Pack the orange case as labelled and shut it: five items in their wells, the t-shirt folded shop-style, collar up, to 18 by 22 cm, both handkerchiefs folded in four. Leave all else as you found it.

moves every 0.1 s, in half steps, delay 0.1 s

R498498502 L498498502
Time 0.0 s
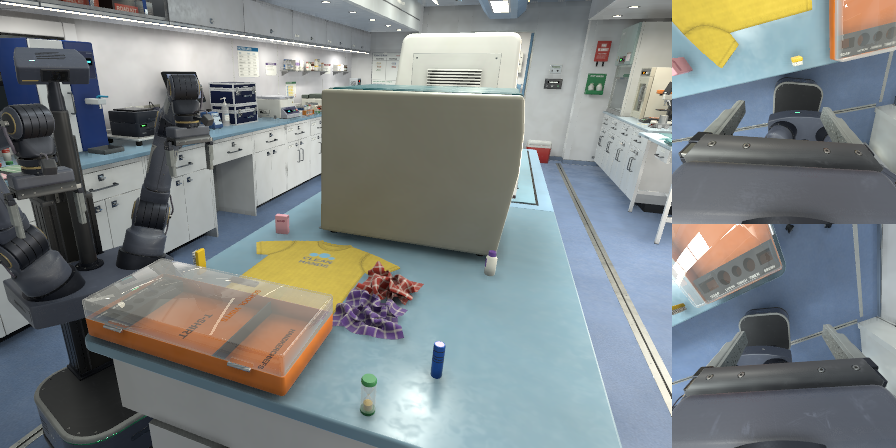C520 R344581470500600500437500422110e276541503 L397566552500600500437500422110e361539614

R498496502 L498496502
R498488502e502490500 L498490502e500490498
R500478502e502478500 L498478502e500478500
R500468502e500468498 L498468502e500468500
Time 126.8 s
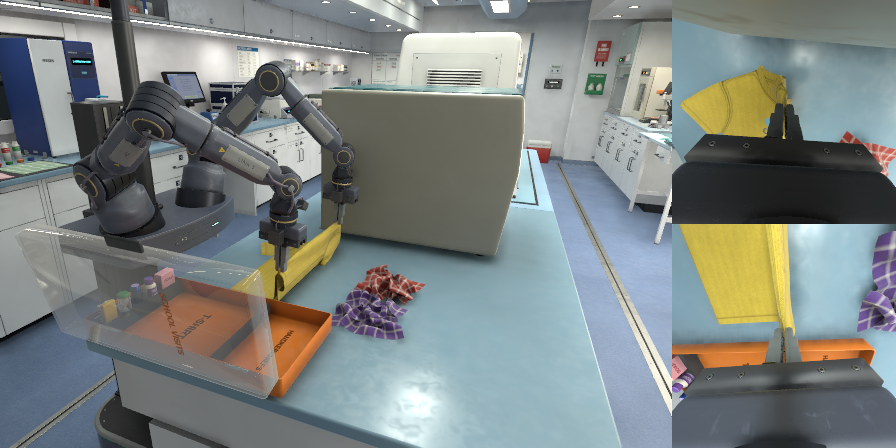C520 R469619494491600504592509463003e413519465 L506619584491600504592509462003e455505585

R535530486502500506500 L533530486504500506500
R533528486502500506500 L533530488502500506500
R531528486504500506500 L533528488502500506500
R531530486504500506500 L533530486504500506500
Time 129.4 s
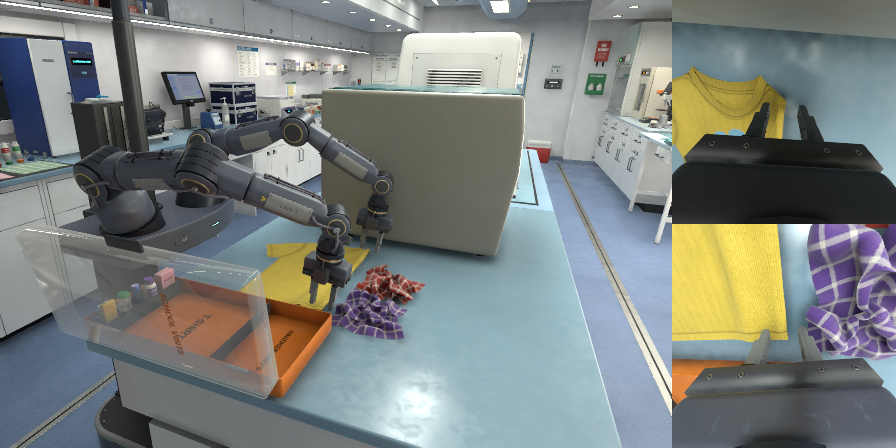C520 R493635484489599505592513462040e428544473 L531635574489599505592512463039e470535580

R504470496495500488500 L504468498495500488500
R498460498497500492500 L498458500497500490500
R490454503498500494500 L488454501498500494500
R480450505498500496500 L478450501498500496500
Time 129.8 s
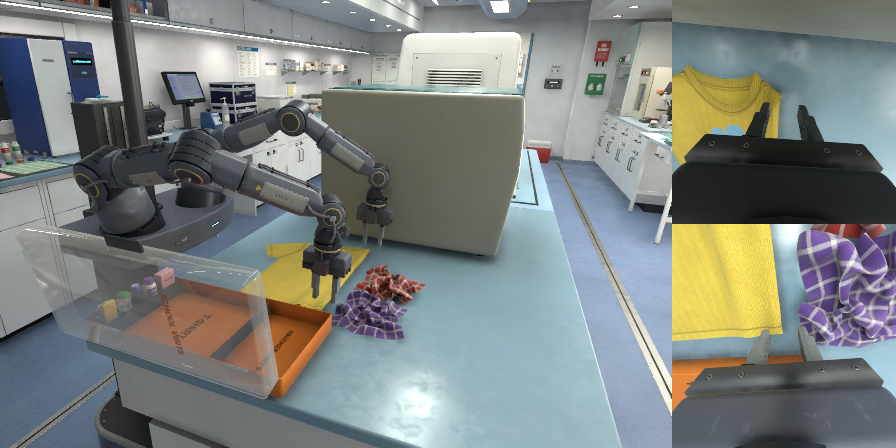C520 R495628484497600502592504462040e425536470 L532628574497600502593504462039e466525581

R465440510498500496500 L462440502498500496500
R453430515498500496500 L448430501498500496500
R443432520 L434432500
R436444524500500498500 L426442497500500500500
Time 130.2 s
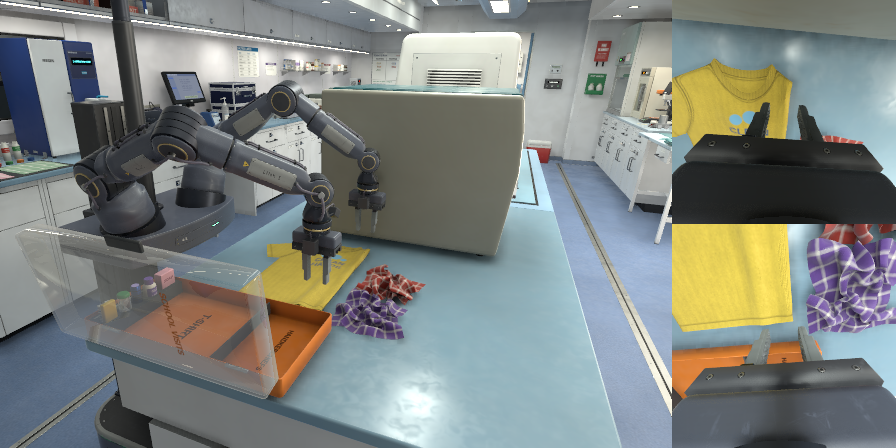C520 R486614486500600500592500462040e416521468 L522614574500600500593500462039e457508582

R432452528 L420452495
R430458527e454452491 L416458495
R436468526 L422470495500500500500
R444480522 L434480494
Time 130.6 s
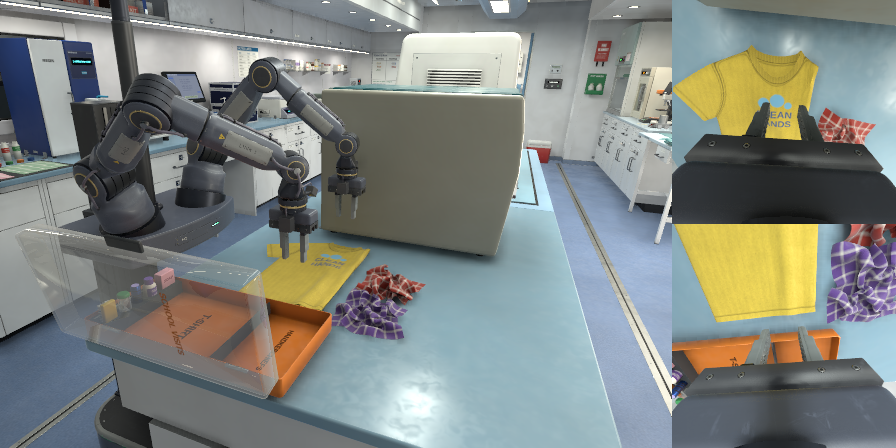C520 R470604493501600500592499462040e406509466 L503604572500600500593500462039e444495584

R459488517 L450488497
R469492512500500502500 L462492498
R482496507 L478496499
R494498504
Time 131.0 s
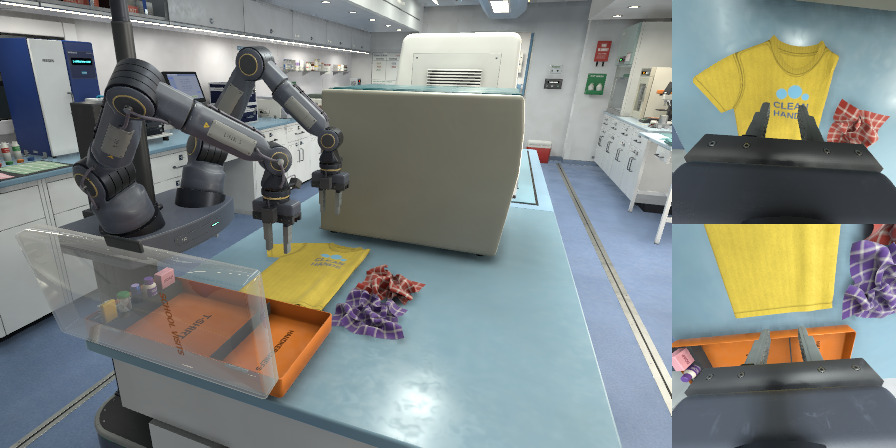C520 R464602495500600500592500462040e402505466 L495602572500600500593500462039e439490585

hold
hold
hold
R490512503 L493510514
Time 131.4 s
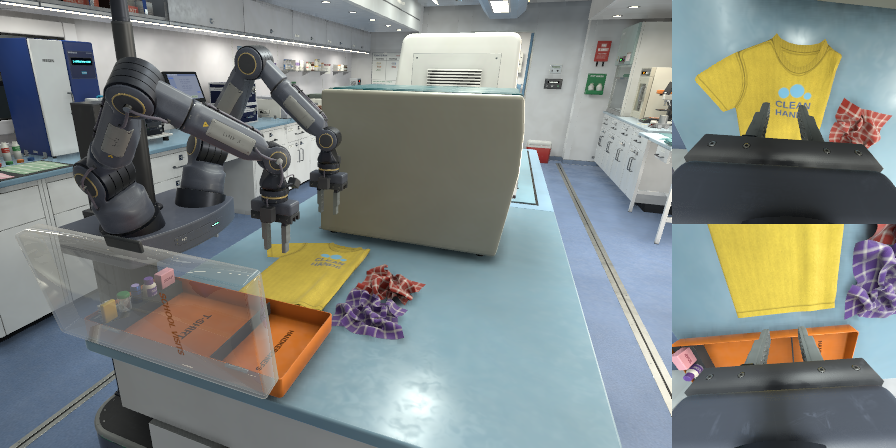C520 R464602495500600500592500462040e402505466 L495602572500600500593500462039e439490585

R481528509 L488526527
R473544512 L483544541
R469556514 L481556549
R469562514 L481564547
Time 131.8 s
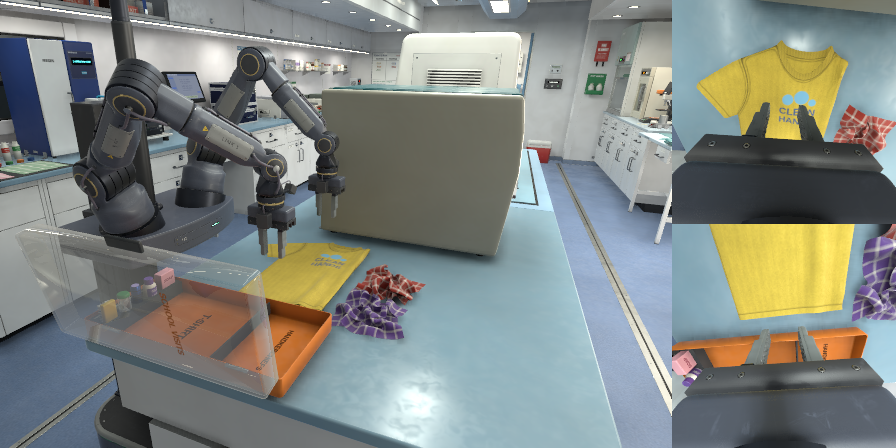C520 R460610497500600500592500462040e404507466 L493610578500600500593500462039e442492587

R471568514 L481568545
R473572512 L483572541
R477572511e532536500 L488570533
R484564507e530536500 L490564525
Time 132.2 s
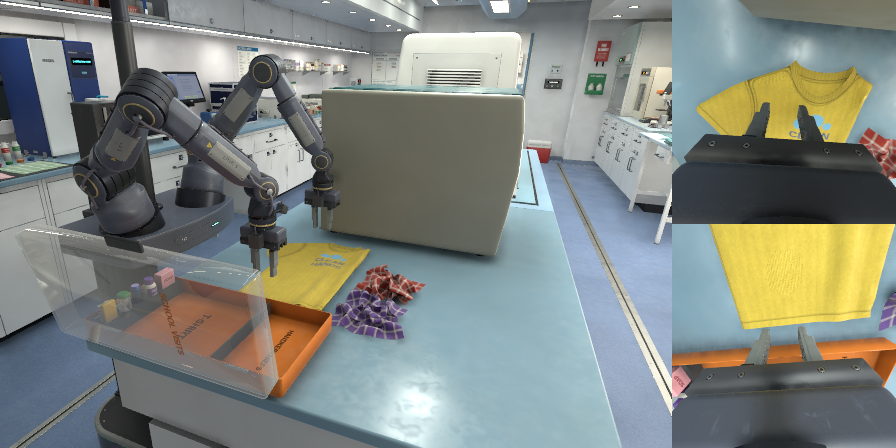C520 R454625500500600500592500462040e410512467 L490625588500600500593500462039e451499589

R486556503e528532504 L493556520
R490542503e522526505 L493542512
R494528504e516520503 L495528508
R496516502 L498516504
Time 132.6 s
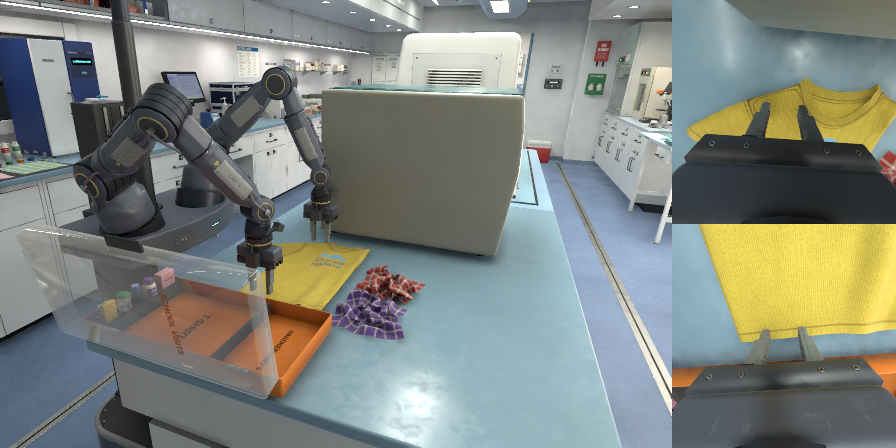C520 R452637501500600500592500462040e414518468 L488636591500600500593500462039e458506591

hold
hold
hold
R498500500
R498502500 L498502500
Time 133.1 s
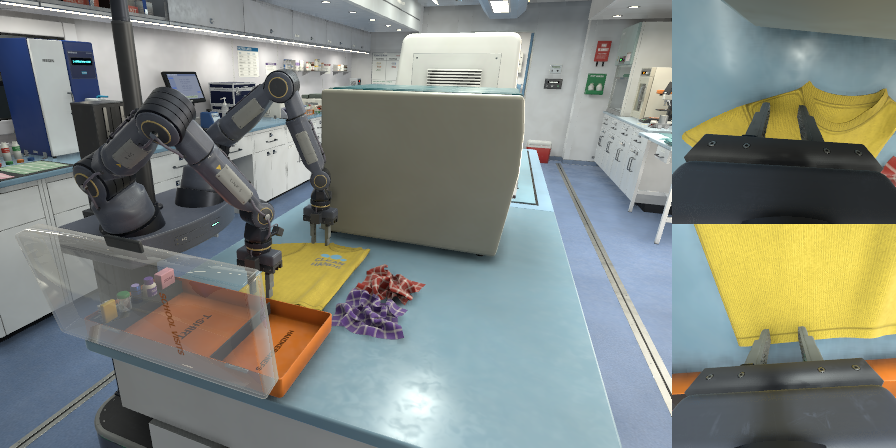C520 R452638501500600500593500462040e415518468 L488638591500600500593500462039e458507591

R498504500 L498504500
R498504500 L498504502
R498504500 L498502502
R500504500 L498502500
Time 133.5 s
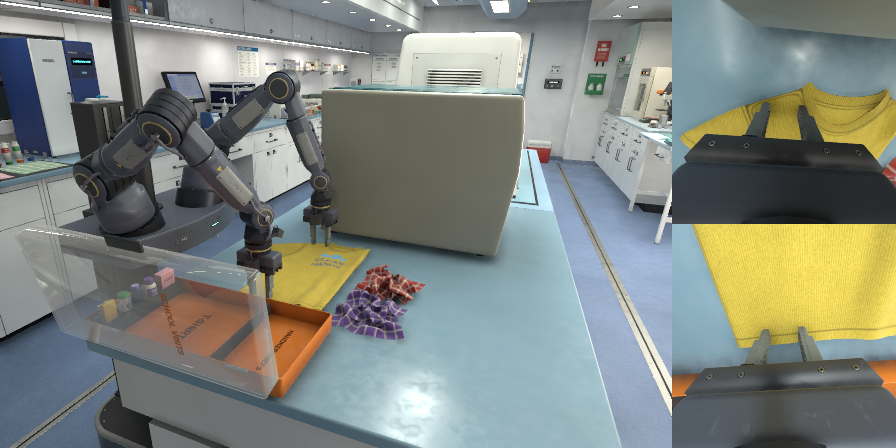C520 R452639501500600500592500462040e415519468 L488639591500600500593500462039e459507591

R500504500 L498504500
R498504500 L498504500
L498506500
hold
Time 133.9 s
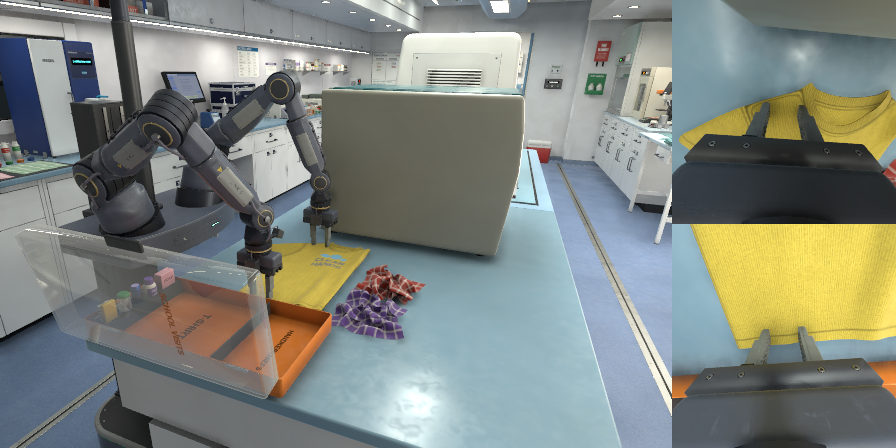C520 R452639501500600500592500462040e415519468 L488639591500600500593500462039e459508591

R498504500500500500490 L498504500500500500490
R498504500500500500490 L498504500500500500490
R498504500500500500490 L498504500500500500490
hold
hold
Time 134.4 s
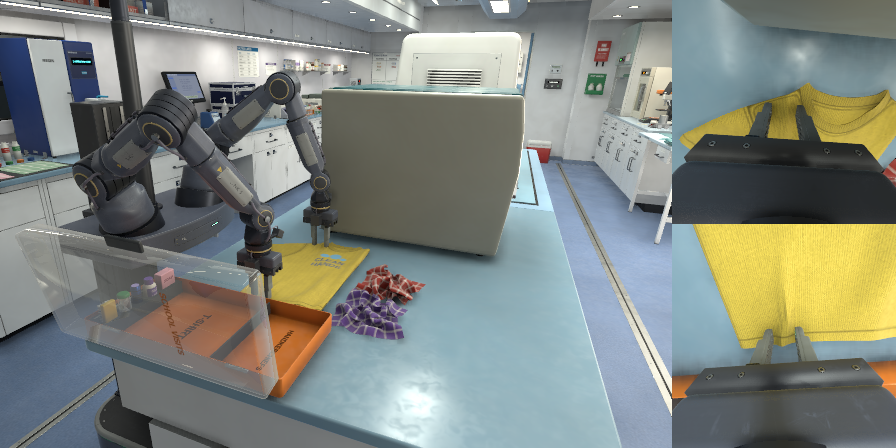C520 R452639501500600500592500462030e415519468 L489639591500600500593500462030e459508591

hold
R498504500500500500492 L496502502500500502493
hold
hold
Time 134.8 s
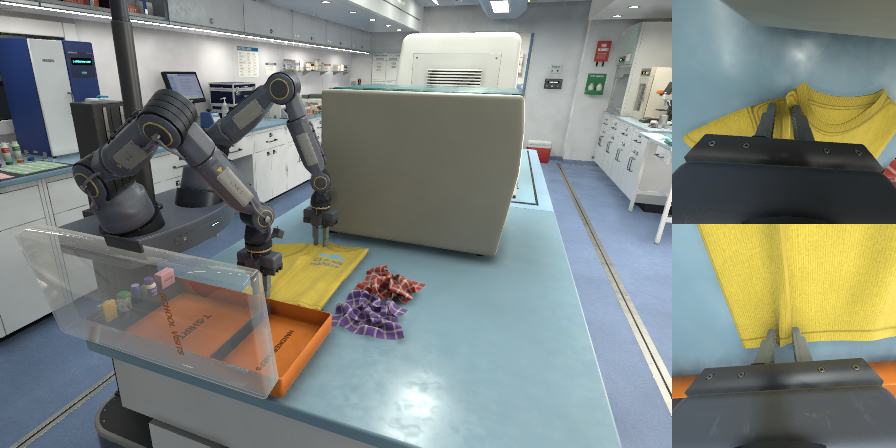C520 R452639501500600500592500462022e415519468 L488639591500600500593500462023e459508591

L496504500
R496504500500500500492 L496504500500500500490
L496504500500500500490
hold
hold
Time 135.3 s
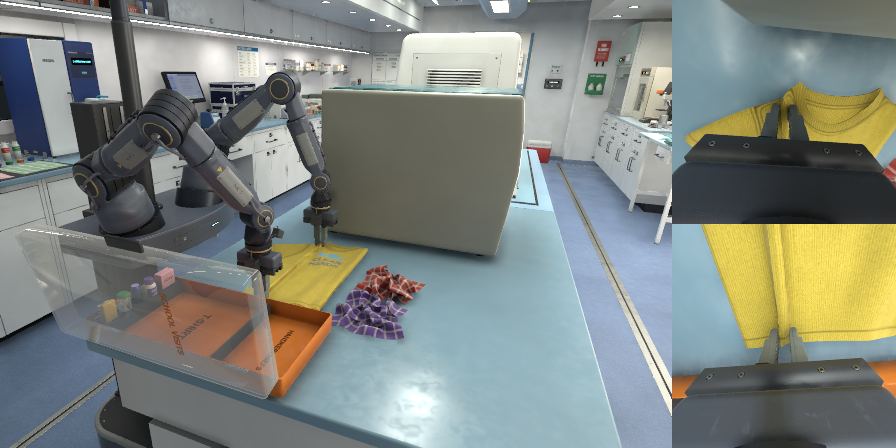C520 R452639501500600500592500462014e415519468 L488639591500600500593500462013e459508591

R498504500500500500494 L496504502500500500495
hold
hold
hold
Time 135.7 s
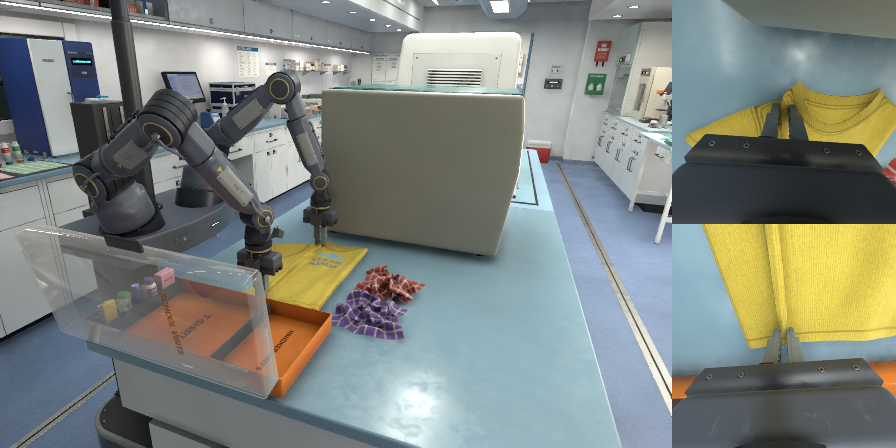C520 R452639501500600500592500462008e415519468 L488639591500600499593499462008e459508591

hold
hold
R496504500500500500495
hold
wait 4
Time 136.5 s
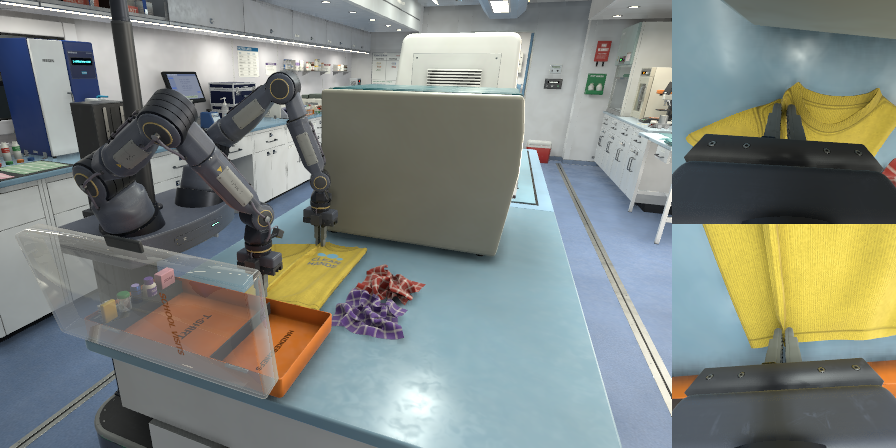C520 R452639501501600500592500462004e415519468 L488639591500600499593499462008e459508591

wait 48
R496504500500498502500 L498502500502500502500
hold
L496502502502500500495
L496502502
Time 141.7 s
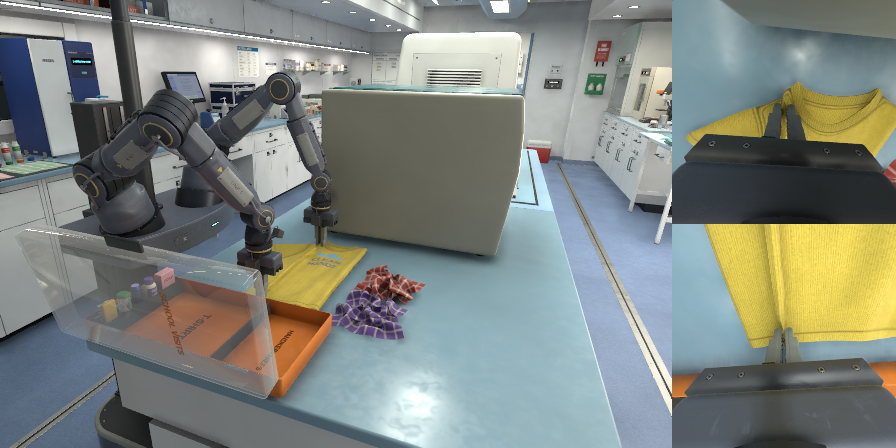C520 R452639501500600500593500463004e415519468 L488639591500600500593500462007e459508590

hold
R496502500 L498500502
R500492500 L500492500
R504482498 L506480496
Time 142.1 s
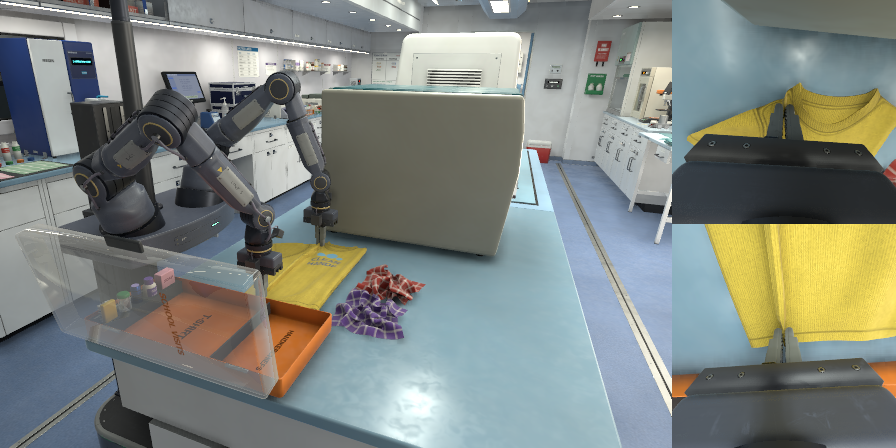C520 R452638501500600500593500463004e415519468 L489638591500600501593501462003e459507590

R511468493 L512466495
R517456489 L518456493
R521454489 L523454491
R525454490 L527454490
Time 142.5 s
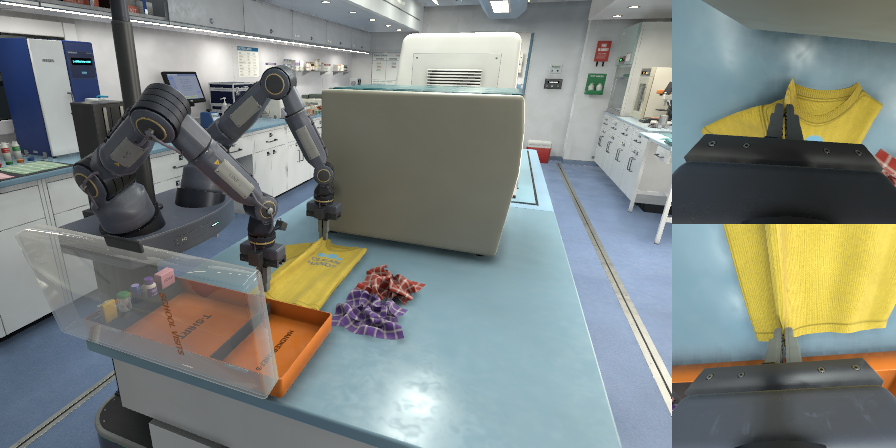C520 R456630499500600500593500463004e412515467 L493630590500600501593500462003e455503590

R525458490 L525458490
R527456488 L527456490
R527458488 L529456490
R529458488 L529458490
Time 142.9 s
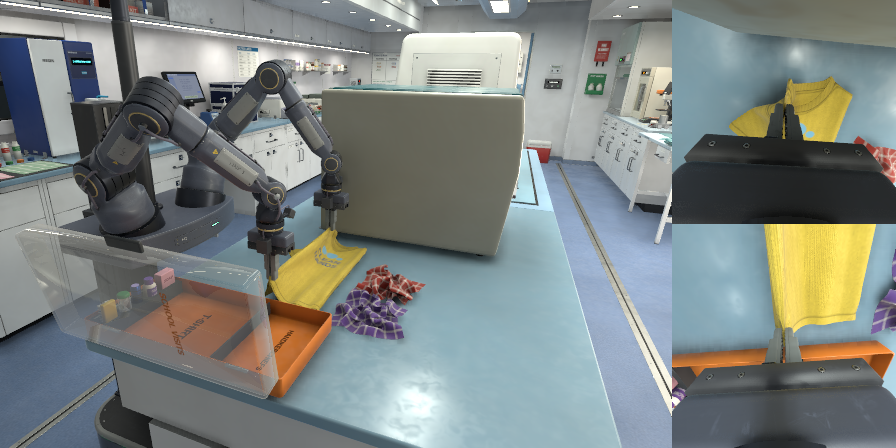C520 R462621496500600500593501463004e409513466 L499621587500600501593500462003e451500589

R529460488 L529460488
R529460488 L531460488
R531460486 L531460488
R531460486 L531460486
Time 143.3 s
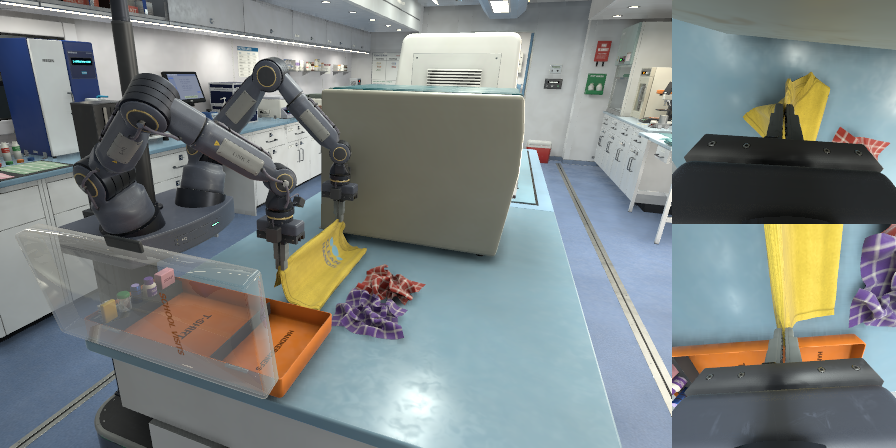C520 R469612493500600500593500463004e408512466 L506612585500600501593500462003e450498588

R531462488 L531462486
R533462486498500500500 L533462486
R535466486 L535466486
R537470486 L537470484
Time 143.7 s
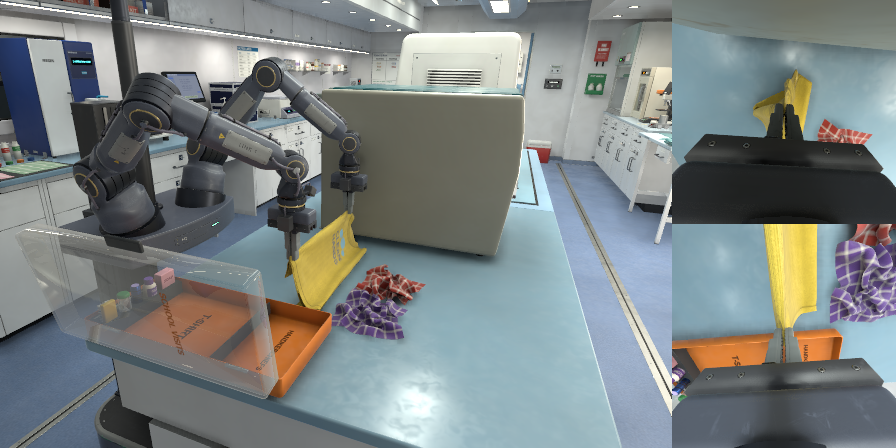C520 R477605490499600500593500463004e410512467 L514604581500600501593501462003e450499587

R539472485 L539474485
R539474483 L539476483
R535480484 L537478484
R529486488 L529484488
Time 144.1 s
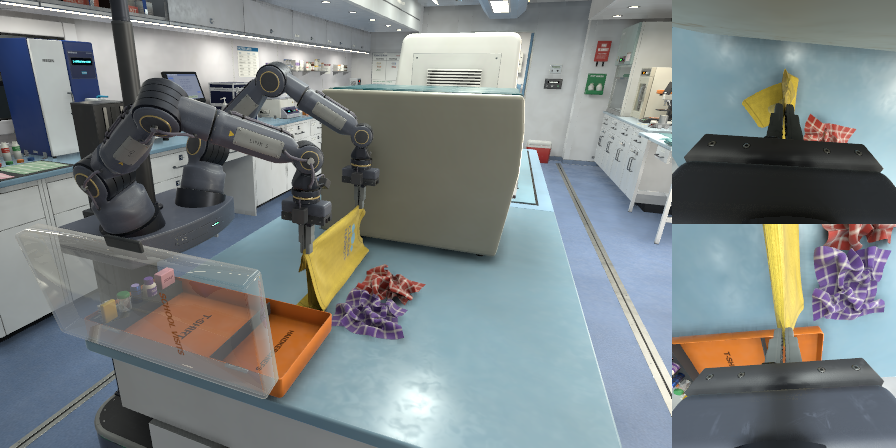C520 R486599487499600500593500463004e413515469 L523599577500600501593501462003e454503586

R525488490 L523488491
R516492493 L516494493
L508496497
R500498498
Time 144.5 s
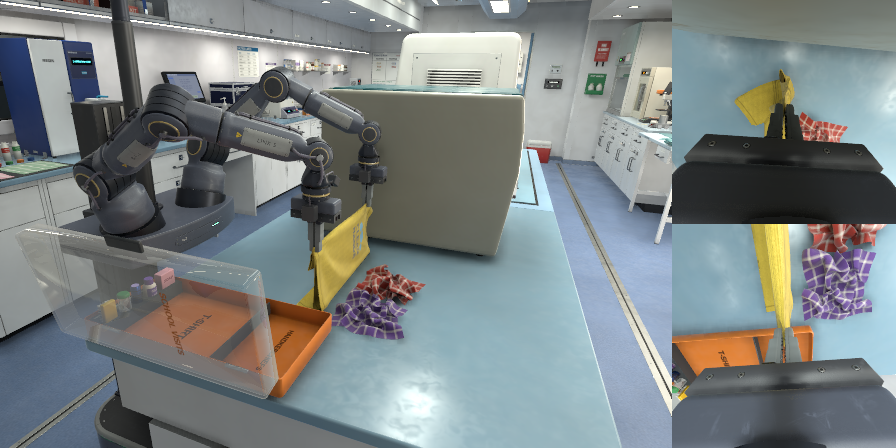C520 R489598485499600500593500463004e415517470 L527598576500600501593501462003e456506585

hold
hold
L498498500
hold
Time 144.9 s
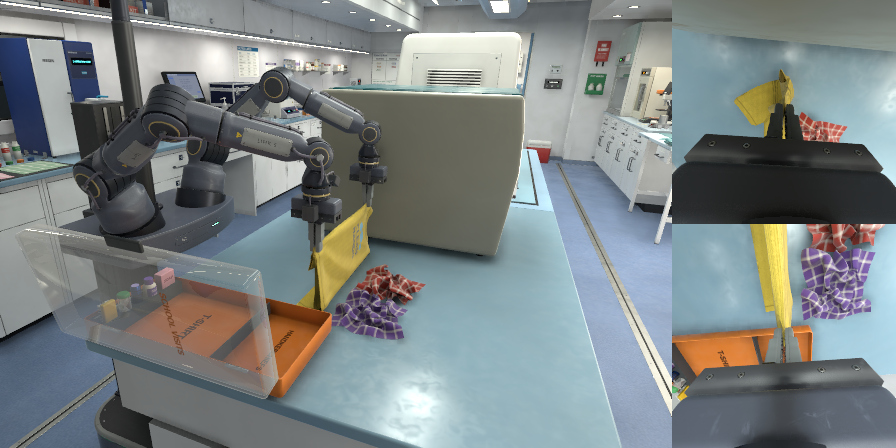C520 R489598485499600500593500463004e415517470 L526598576500600501593500462003e456506585

hold
hold
hold
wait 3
R506500496 L506500498
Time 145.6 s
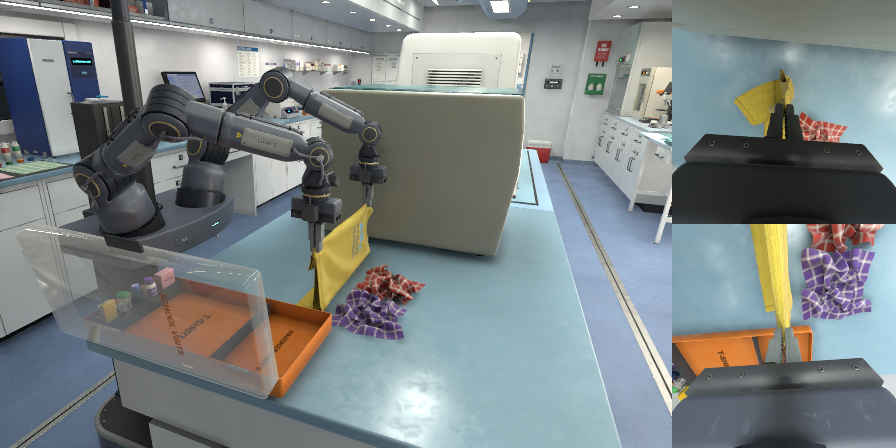C520 R490598485499600500593500463004e415517470 L527598576500600501593500462003e456506585

R514504493 L514504495
R512518495500502498500e510524495 L510518497498500498500
R502530498500502494500 L500530500496500496500
R488534503499500492500 L488534505496502494500
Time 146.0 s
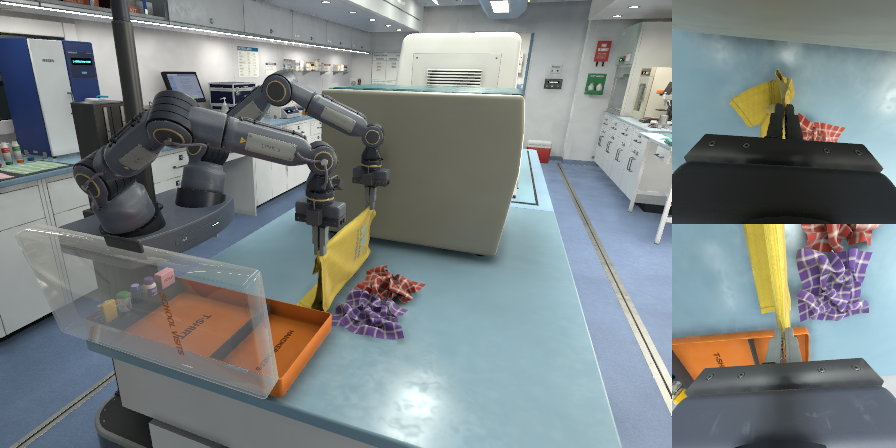C520 R492602484501600500592499462004e417520469 L529602575501600499593499462003e458508585

R477532509497500492500 L477532509497502492500
R471528510497500492500 L471528510497500492500
R469526512497500492500 L469526512497500492500
R467524512497500492500 L469526514497500492500
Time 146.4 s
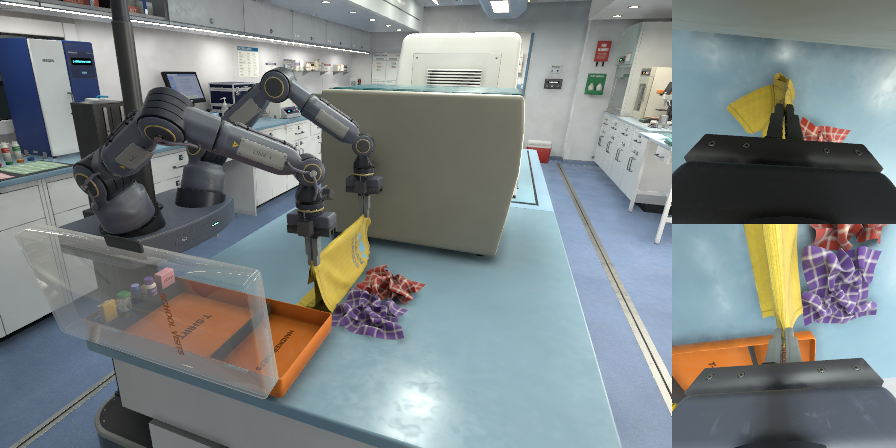C520 R486609487508600497592492462004e414517467 L523610578507600497592492462003e455505586

R465524514496500494500 L467524514497500492500
R465524512496500494500 L465522514499500492500
R467524514497500492500 L467520514499500492500
R467524512497500492500 L467524514496500494500
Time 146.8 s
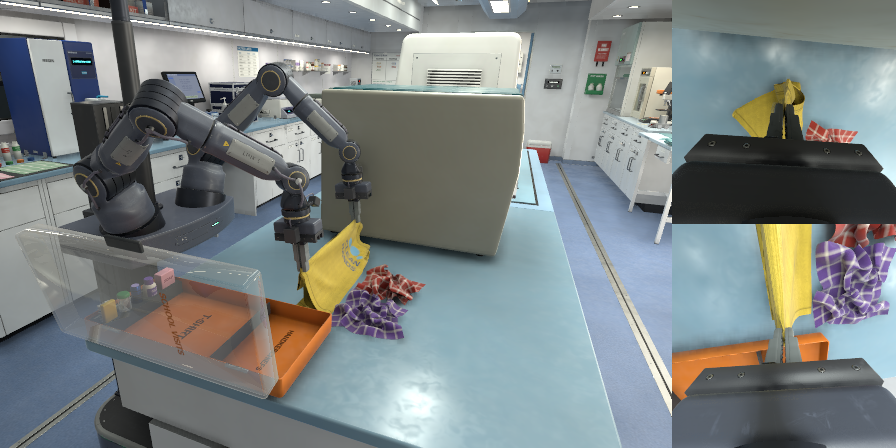C520 R480614489513599495592486462004e411513467 L516614580513599495591487462003e453501589

R467524514497500492500 L469524514497500492500
R469524512497500492500 L469526514497500492500
R469524512497500492500 L469526512497500492500
R469526512497500490500 L469526512497500490500
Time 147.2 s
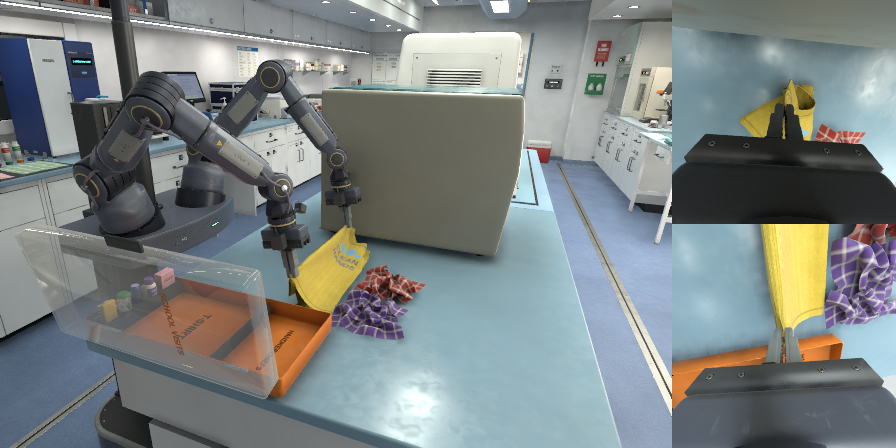C520 R473620492519598492591480463004e410510469 L510620583518598492590480462003e452500593

R469528512497500490500 L469526512495500490500
R469526512495500492500 L469524512495500490500
R469526512495500492500 L469524512497498490500
R469526512497500490500e512494527 L469526512497500492500
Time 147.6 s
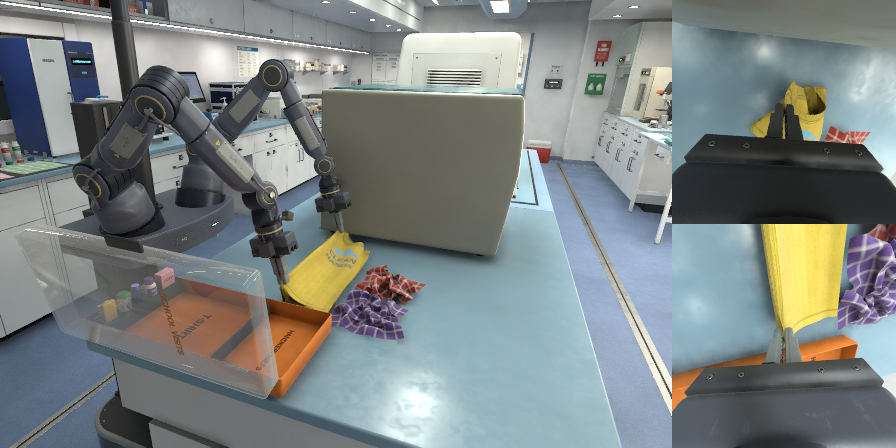C520 R467626494525596489589472464004e411508475 L504626586526596490589472464003e453500598

R469526512497500490500e514498527 L469528512497500492500
R469526512495500490500e516502527 L469528514495500490500
R469526512495502490500e517510517 L469526512495500488500
R471524510497502490500e516520501 L473520510497500490500
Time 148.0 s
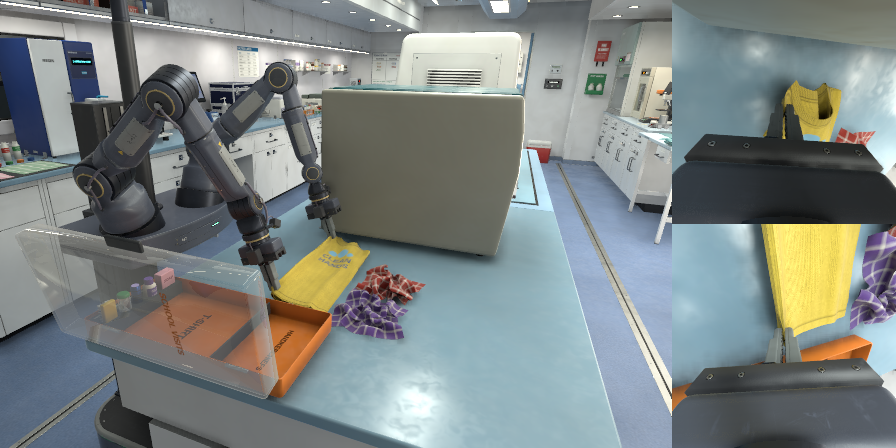C520 R460632497532594486587465465004e414508480 L497632588533593486586465464003e456503608

R478520507497500492500 L478518507497500492500
R484514505498500494500 L484514505496500494500
R488510503498500494500 L486510505498500496500
R492504503 L492504501
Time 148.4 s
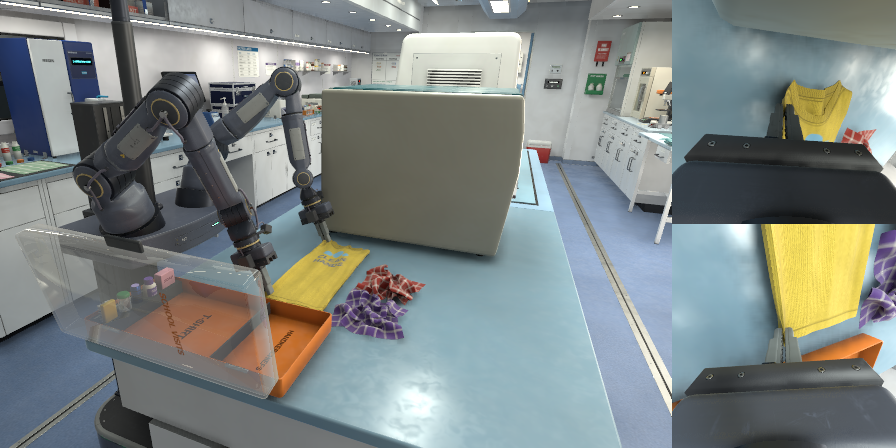C520 R457636499538591485585459465004e416512477 L494636590537592485585460465003e459506614

hold
hold
hold
L494498502498500498500
R494500498 L490500503
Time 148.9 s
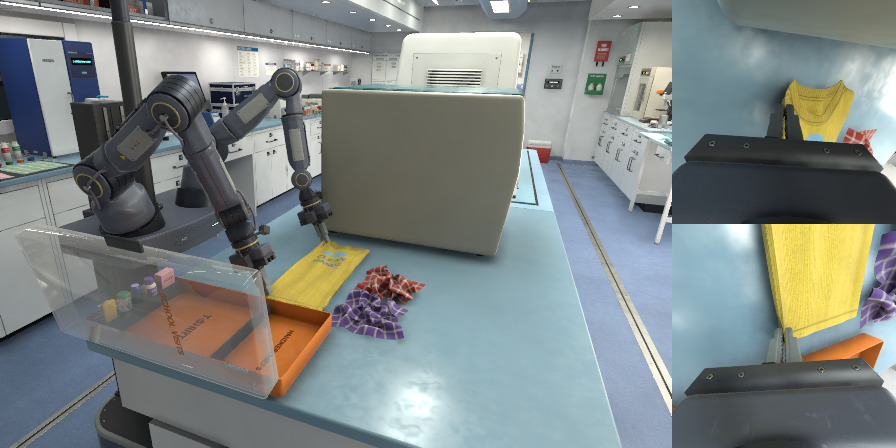C520 R457636499538591485585459465004e417512477 L494636590537591485585460465003e459507615

R492500499 L490500505
R490498501500500500510 L490498503500498500510
R492498501500500500508 L494498502500498500509
R496496500 L496498502
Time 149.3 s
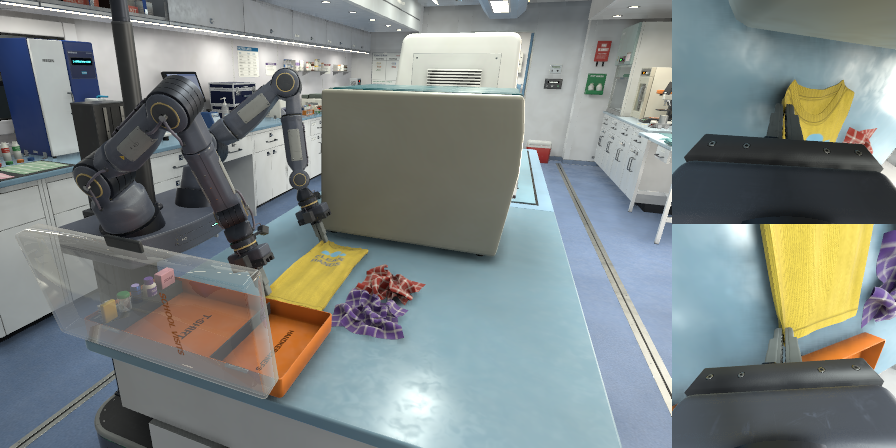C520 R455636499538591485585460465004e416512477 L492636590538591484585459466003e459507616

hold
hold
hold
R498500502500500500514 L496496500502502500514
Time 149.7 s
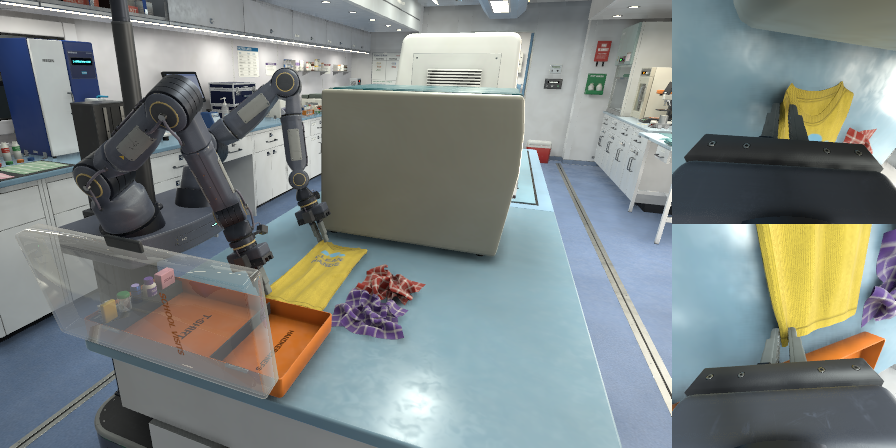C520 R455636499538591485585459465012e416512477 L492636591538591484585459466012e459507616

R492496505502500504500 L490494501502500502500
R484492507504500506524 L484492505502500506524
R478490507503500510500 L479492509503500510500
R478490505503500512528 L479490509505500512528
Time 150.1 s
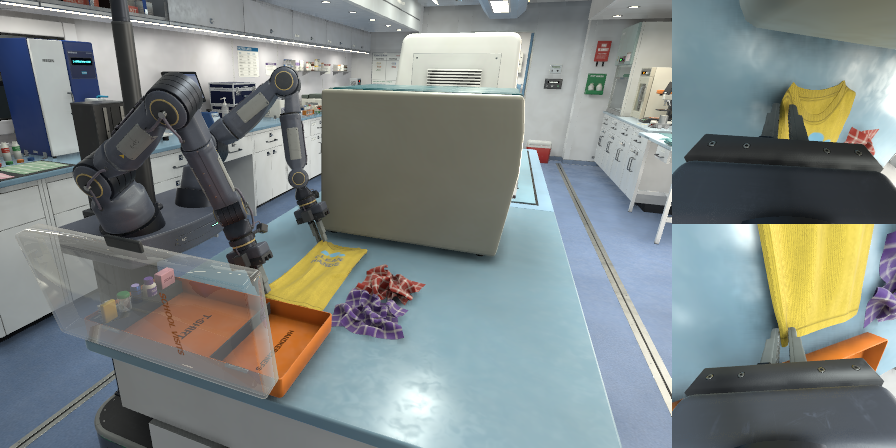C520 R453635500534593486586463465017e415510479 L489635592535593485586462465019e457504615

R480488507505500514500 L480486507507500514500
R482482507507500516500 L482480507507500516500
R488470505509500519500 L488470503509500519500
R494460504509502519500 L492460501509502521500
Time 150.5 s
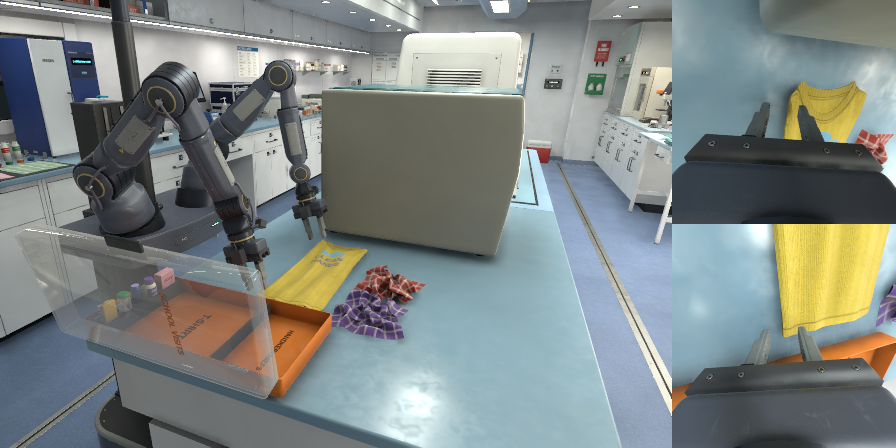C520 R449630501521597491590477463040e411503482 L485631593522597491590476463040e452498605

R500456500509506517500 L498454494507506516500
R506452498507510516500 L501452490507510514500
R512442499509516517500 L503442486509518517500
R516434499511522519500 L503432482511524519500
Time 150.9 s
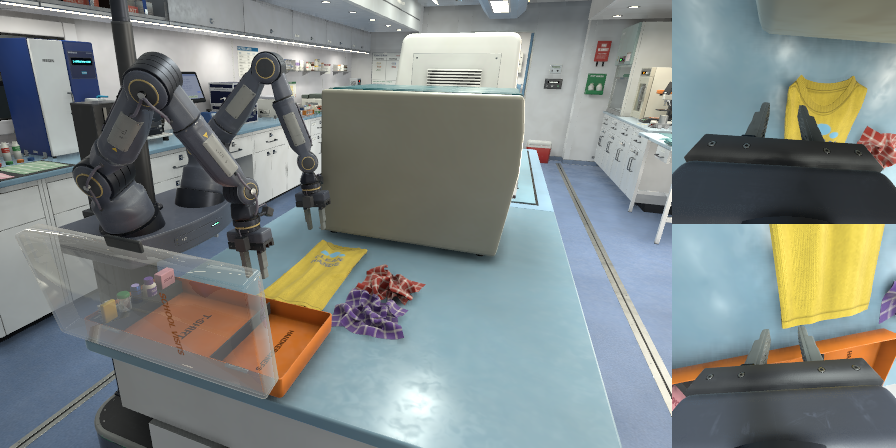C520 R451620501509600496589490455040e404501474 L486620591509600495589490455040e444492596

R516438501509520517500 L501436482509526515500
R518444503505516510500 L503444482507528509500
R520450507502514504500 L503452482504532504500
R520454507500510502500 L501454478502534502500
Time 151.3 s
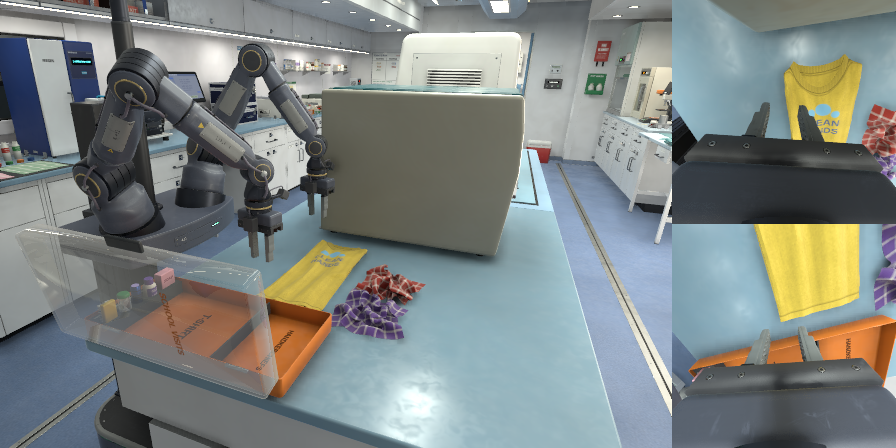C520 R455609501500600500583500444040e401500473 L486609588501600500579499439040e437487594

R520456507500510500500 L501456478500534500500
R520460507500510500500 L501460478500534500500
R519464511500510500500 L499464478500534500500
R517470513500510500500 L499470480500534500500
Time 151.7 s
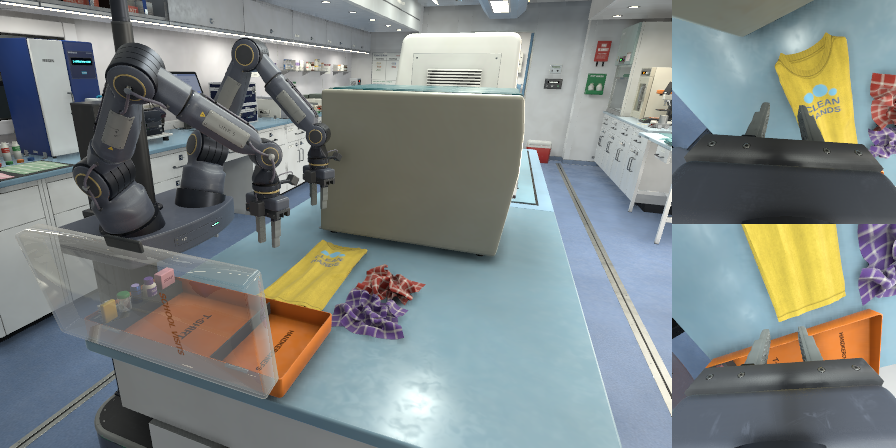C520 R459599503500600500579500438040e400498475 L487599583500600500561500421040e433484596

R513478513500508500500 L499478482500530500500
R511484513500506500500 L497486484500524500500
R507490511500506500500 L495490488500520500500
R505496508 L497494492500514500500
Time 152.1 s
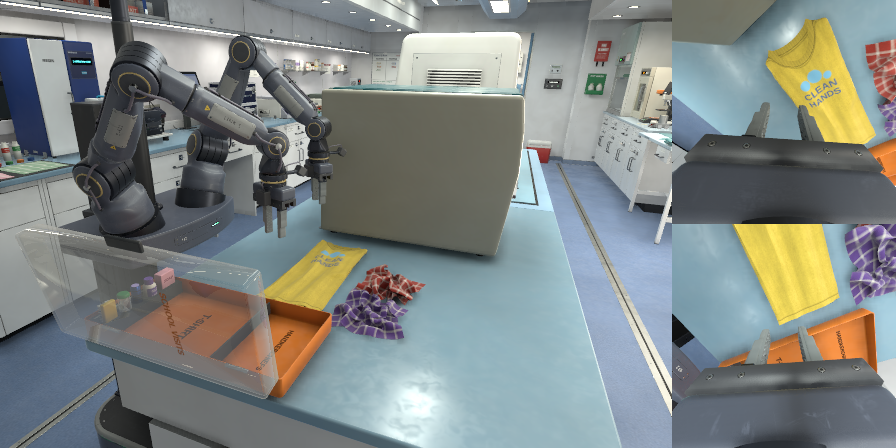C520 R463595506500600500574500433040e401497477 L487595579500600500541500409040e432484597

R502498504
L498498500
hold
hold
hold
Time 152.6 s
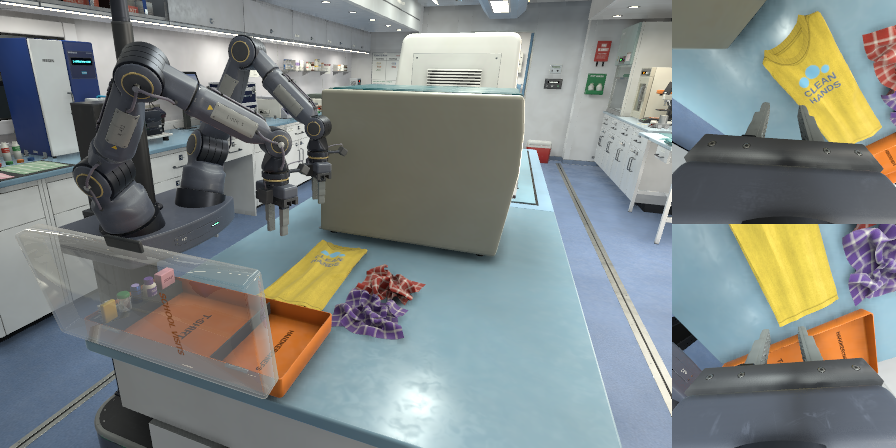C520 R463595506500600500574500433040e402497477 L487595578500600500539500408040e431484598

R506500500500508498503 L490500497498506496500
R514500499500518498505 L482502495499512492504
R522502501500526498500 L474504492499520488500
R530504504500530498500 L473506490499524486507
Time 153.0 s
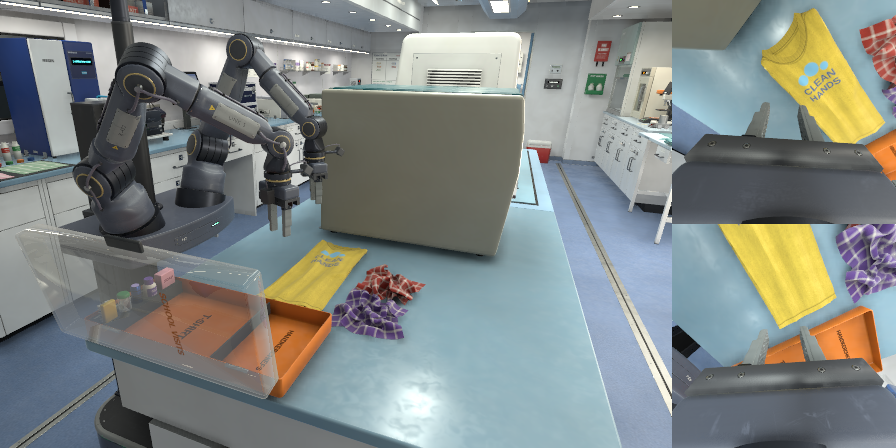C520 R467595506501600500563500423045e403498478 L483596577507600498528497404040e429482599

R534506506500534496500 L471510488499524486500
R536508508500534496505 L473512484497524486510
R535512512500534496500 L475514482497526484500
R537514516498534498503 L477518480499526484500
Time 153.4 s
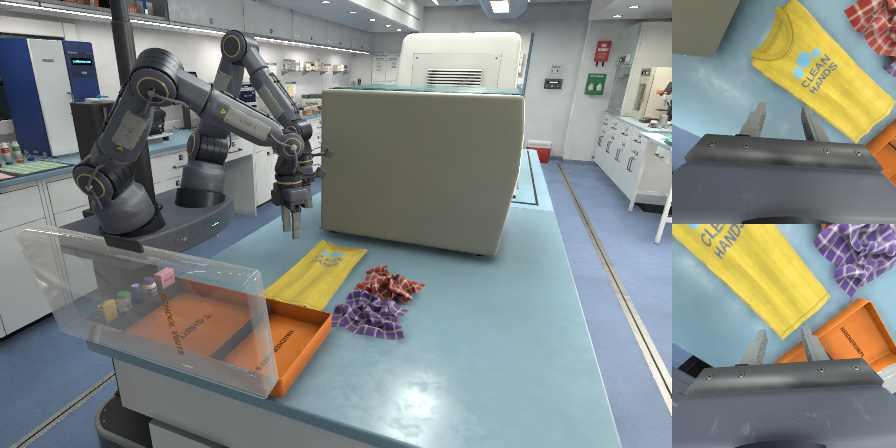C520 R475597508503600500544499410050e409501482 L478598574517598495511493401050e425480601

R537514518498532498500 L479518479499524486500
R537516518500532496503 L481520477497524486505
R537516518500534496500 L484520473497524486500
R539518523500534496500e532528524 L486522471499524486500
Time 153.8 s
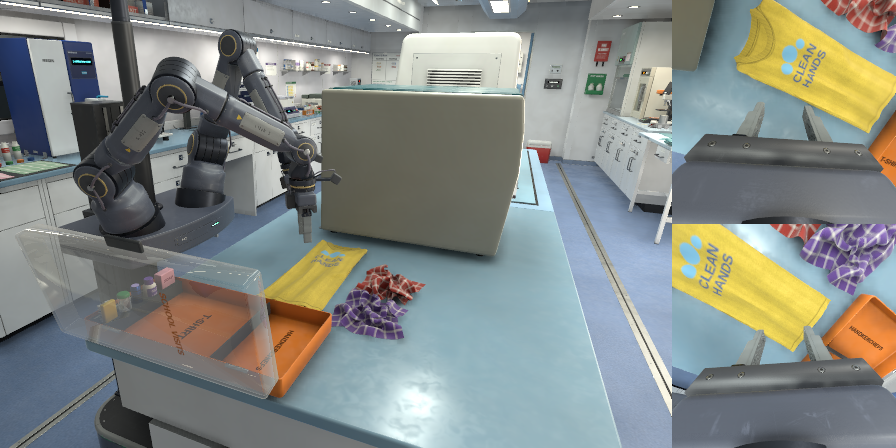C520 R483601512504600498520497402056e416505489 L475603569526596490492492401055e424480597

R540522529500532496500 L488524469501520486500
R544528533502532496503 L488526465501516488503
R551536541502534496500 L489530459503516490500
R553542546502534496500 L491536459503516490500
